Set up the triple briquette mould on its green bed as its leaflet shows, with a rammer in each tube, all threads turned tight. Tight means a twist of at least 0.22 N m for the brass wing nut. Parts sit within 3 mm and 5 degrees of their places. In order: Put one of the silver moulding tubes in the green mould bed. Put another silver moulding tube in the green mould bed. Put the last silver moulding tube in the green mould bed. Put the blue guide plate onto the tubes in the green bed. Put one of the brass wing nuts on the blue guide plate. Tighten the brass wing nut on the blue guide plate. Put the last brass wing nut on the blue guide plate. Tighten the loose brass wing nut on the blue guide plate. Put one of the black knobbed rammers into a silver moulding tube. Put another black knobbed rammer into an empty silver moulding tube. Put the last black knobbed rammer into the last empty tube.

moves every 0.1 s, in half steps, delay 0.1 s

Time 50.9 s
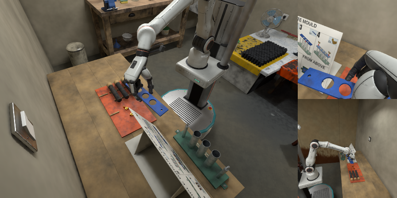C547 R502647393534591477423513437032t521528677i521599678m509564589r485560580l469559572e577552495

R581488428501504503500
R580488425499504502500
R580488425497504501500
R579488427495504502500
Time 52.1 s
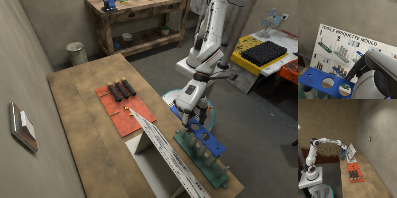C547 R556643343525592469417504445032t522529677i521599678m509564589r486561580l469559572e590554481

R554530460490504502500
R524542484
R503538499
R496516505
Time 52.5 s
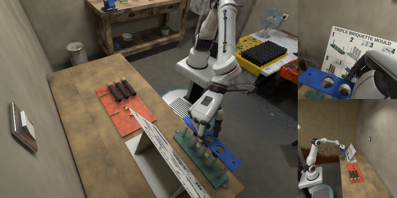C547 R567649334522591464415499447032t522529677i521599678m509564589r486561580l469559572e593557474

hold
R500496504
hold
hold
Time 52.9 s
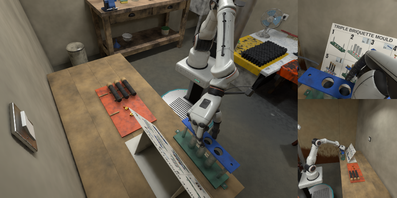C547 R567651334522590464415500447032t522529677i521599678m509564589r486561580l469559572e593558474

hold
hold
R497496507
hold
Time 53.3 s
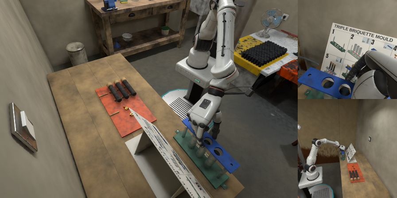C547 R567652334522591464415500447032t522529677i521599678m509564589r486561580l469559572e593558473

hold
hold
R501500503502500501500
R500504500
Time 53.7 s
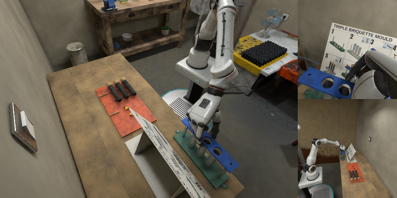C547 R567652334522590464415500447032t522529677i521599678m509564589r486561580l469559572e593557474

R500506500502500501500
R501508503
R500506504
R500502504
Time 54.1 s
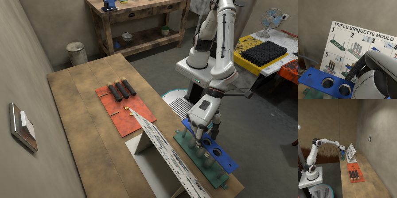C547 R567654334522591465415500447032t522529677i521599678m509564589r486561580l469559572e593558472

R499502502
R501504503
R501506503
R500506504
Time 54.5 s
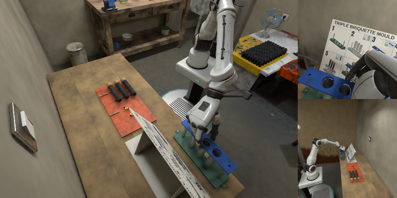C547 R567655334522591465415500447032t522529677i521599678m509564589r486561580l469559572e593559472

R498510504
R498512504
R501514503
R501514503
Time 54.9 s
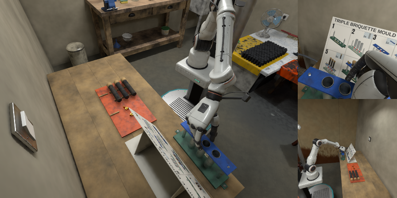C547 R567659334522591465415500447032t522529677i521599678m509564589r486561580l469559572e593559471

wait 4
Rt502515497i502486497
Rt500499500i500499500
Ri500501500
Rt500499500i500501500
